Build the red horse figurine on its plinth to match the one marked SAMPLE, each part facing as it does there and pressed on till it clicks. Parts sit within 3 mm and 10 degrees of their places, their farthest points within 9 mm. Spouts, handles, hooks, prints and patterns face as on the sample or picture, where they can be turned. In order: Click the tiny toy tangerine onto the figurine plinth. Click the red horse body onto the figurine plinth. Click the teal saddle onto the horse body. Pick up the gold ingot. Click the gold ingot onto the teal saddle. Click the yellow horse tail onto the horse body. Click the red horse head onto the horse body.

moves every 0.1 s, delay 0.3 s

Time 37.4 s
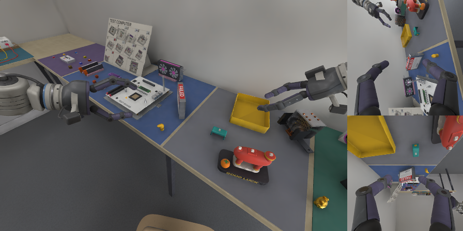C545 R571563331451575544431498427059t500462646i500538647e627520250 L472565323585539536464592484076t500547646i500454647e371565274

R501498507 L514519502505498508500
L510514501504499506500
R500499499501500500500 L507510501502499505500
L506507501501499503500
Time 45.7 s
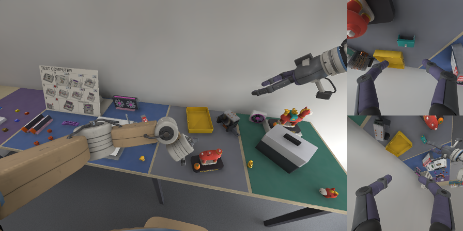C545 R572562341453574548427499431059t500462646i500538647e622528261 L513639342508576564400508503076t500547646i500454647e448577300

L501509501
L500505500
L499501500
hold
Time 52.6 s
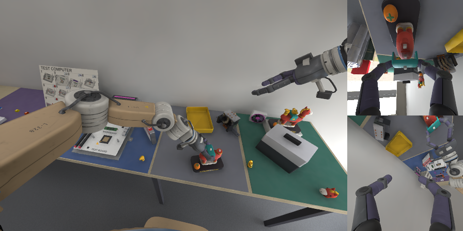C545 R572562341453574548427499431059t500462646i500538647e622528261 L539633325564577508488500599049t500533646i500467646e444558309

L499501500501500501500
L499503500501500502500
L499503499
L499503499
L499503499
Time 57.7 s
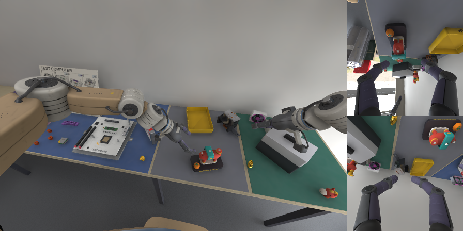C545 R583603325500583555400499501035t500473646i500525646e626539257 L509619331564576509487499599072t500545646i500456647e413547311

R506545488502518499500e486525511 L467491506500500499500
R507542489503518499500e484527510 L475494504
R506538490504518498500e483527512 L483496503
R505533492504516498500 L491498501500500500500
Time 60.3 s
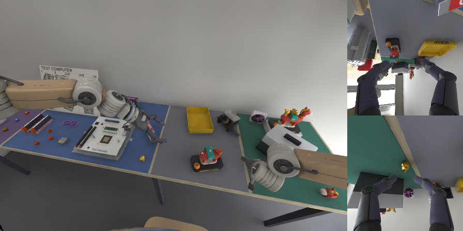C545 R592651318536576553417500556037t500473646i500527646e612566264 L488614336566574509487499599072t500545646i500456647e395543304

R502508502
R501505501
R500501500
hold
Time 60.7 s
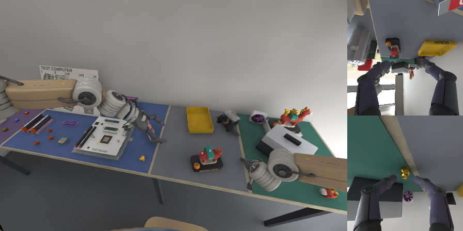C545 R594657320536576554417500555037t500473646i500527646e612566265 L488614336566574509487499599072t500545646i500456647e395543304

hold
R500500499
R500501499
hold
hold
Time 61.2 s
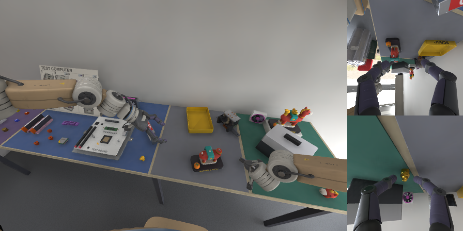C545 R594658320536576554417500555037t500473646i500527646e611566265 L488614336566574509487499599072t500545646i500456647e395543304

hold
Rt500505500i500496500
hold
Rt500505500i500496500
Rt500505500i500496500
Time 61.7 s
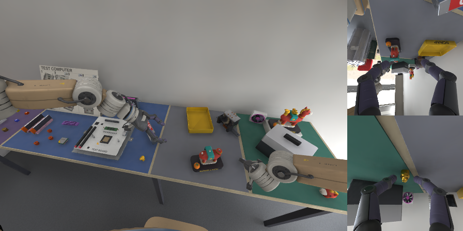C545 R594658320536577554417500555034t500475646i500525646e611567265 L488614336566574509487499599072t500545646i500456647e395543304

Rt500505500i500496500
Rt500505500i500496500
Rt500505500i500496500
Rt500505500i500496500
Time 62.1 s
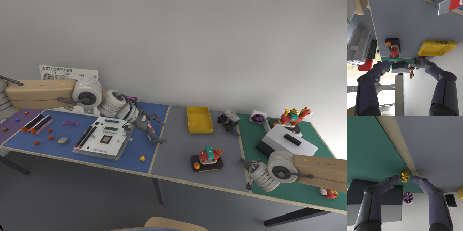C545 R594658320536577554417500555024t500481646i500521646e611567265 L488614336566574509487499599072t500545646i500456647e395543304

Rt500505500i500496500
Rt500501500i500499500
Rt500507497i500489496
Rt500513494i500479491
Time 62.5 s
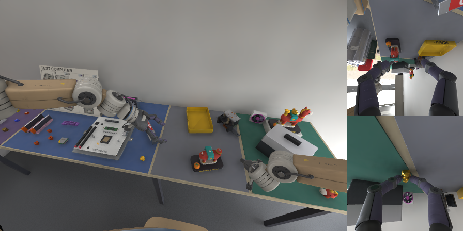C545 R594658320536576554417500555016t500486646i500518647e611567265 L488614336566574509487499599072t500545646i500456647e395543304

Rt500517491i500473487
Rt500514493i500479490
Rt500513495i500482493
R500498499t500512495
R500494499
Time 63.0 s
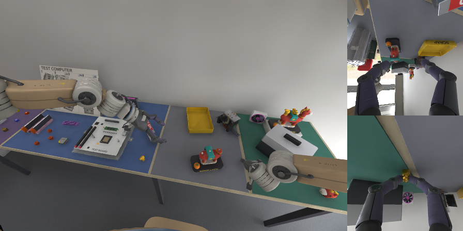C545 R594658320536576554417500555010t500488645i500515645e611566265 L488614336566574509487499599072t500545646i500456647e395543304

R499487499501499500500
R496479499501497500500e504489502
R492473499500494500500
R487470500499492500500
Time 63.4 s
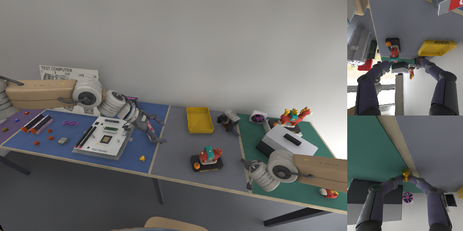C545 R594657320535576554416500555010t500488645i500515646e612566264 L488614336566574509487499599072t500545646i500456647e395543304

R480467501500490500500t500513494
R473465502500488500500
R466464502500487500500e489486513
R461466502500487499500e482485520
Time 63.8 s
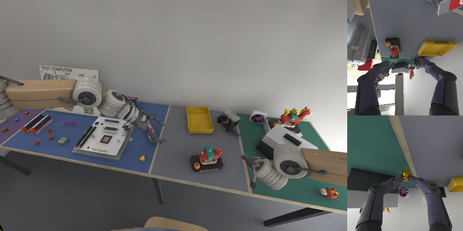C545 R589645320529577557411500546010t500488645i500515646e615559265 L488613336566574509487499599072t500545646i500456647e395543304

R457470503500488499500i500481492e475483524
R456474503500488500500e470474525
R455478502500487500500e467466524
R457483502500487500500e472471519
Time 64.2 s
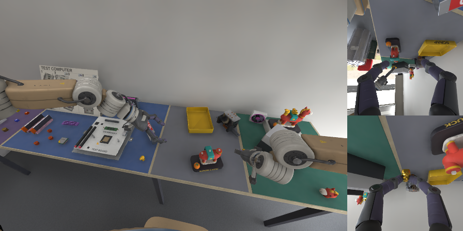C545 R573630322518576562404500528010t500488645i500515646e608553272 L488614336566574509487499599072t500545646i500456647e395543304

R461488502500487500500e480485510
R465494501500487500500
R472501501500488500500
R478506500500489500500e503512499
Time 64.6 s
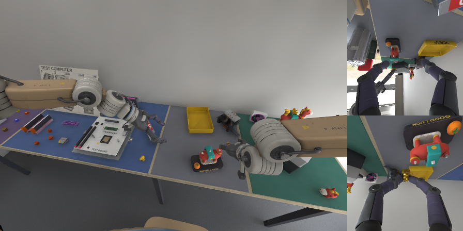C545 R554622324505576565400500508010t500488645i500515646e596542281 L488613336566574509487499599072t500545646i500456647e395543304

R486508499500492501500e507513496
R493509499500495501500
R497508498
R499505498500499500500
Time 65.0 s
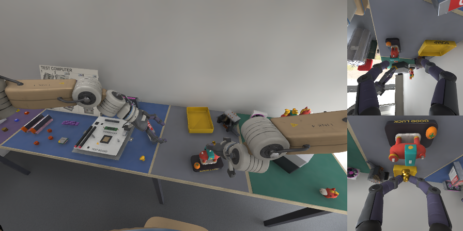C545 R542624325495576564400501491010t500488645i500515646e595545281 L488613336566574509487499599072t500545646i500456647e395543304

hold
hold
R501499498
hold
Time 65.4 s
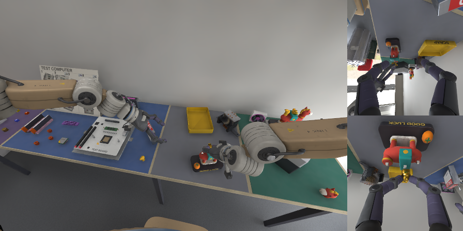C545 R540627325492576564401500488010t500488645i500515646e596548280 L488614336566574509487499599072t500545646i500456647e395543304

hold
hold
hold
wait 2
R501499499
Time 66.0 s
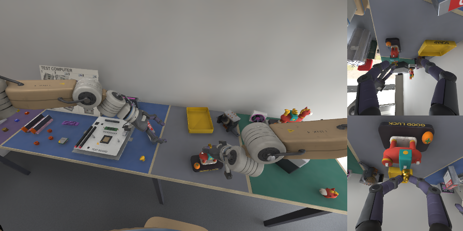C545 R541628325492576564401500488010t500488645i500515646e596548280 L488614336566574509487499599072t500545646i500456647e395543304

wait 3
R502501499500498502500
R503503500501496503500
R503503500
R501501499501499501500
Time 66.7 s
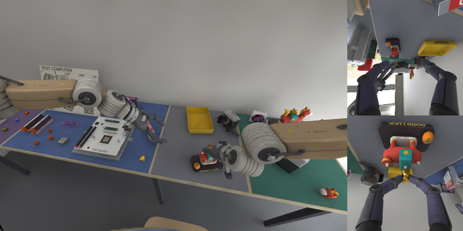C545 R541628325492576564401500487010t500488645i500515646e598548279 L488614336566574509487499599072t500545646i500456647e395543304

R500502499
R500502499
R500502499
R501503498
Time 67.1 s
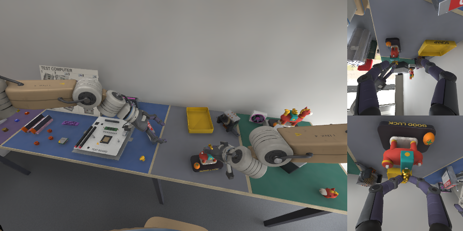C545 R541630325488576564401498484010t500488645i500515646e601549278 L488614336566574509487499599072t500545646i500456647e395543304

R501504498
R501504499
R501506498t500509496i500485494
R501508498t500505498i500492497
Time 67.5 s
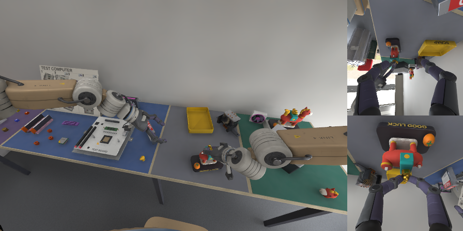C545 R541631326488575565401498484010t500488645i500515646e601550277 L488614336566574509487499599072t500545646i500456647e395543304

R501509498t500504499i500493498
R501510498
hold
hold
